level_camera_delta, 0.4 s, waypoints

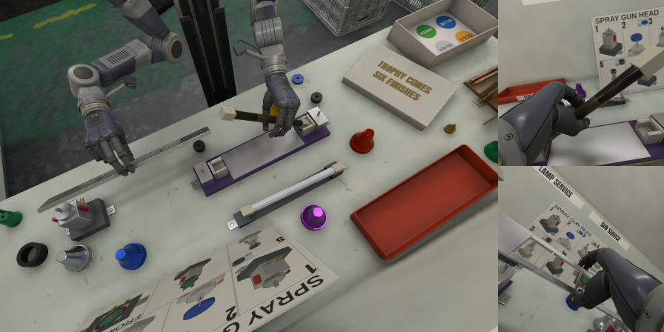R -316 531 242, 32 71 -63, 32 -70 -63, 56, tips 15 10 125, 23 82 126, 6 81 125, -11 43 56, -22 42 51. L 26 568 350, -27 80 -54, -59 30 75, 18, tips 15 -30 125, 24 -62 125, 6 -63 125, -10 -41 70, -22 -39 59. Base. Camera 697, -5 92 40, 100 5 0

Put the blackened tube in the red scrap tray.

R499499501500500500485t500516498i500495499m500493498r500500500l500500500 L498502502500499500498t500498500i500500500m500500500r501502495l500500500 B500500500
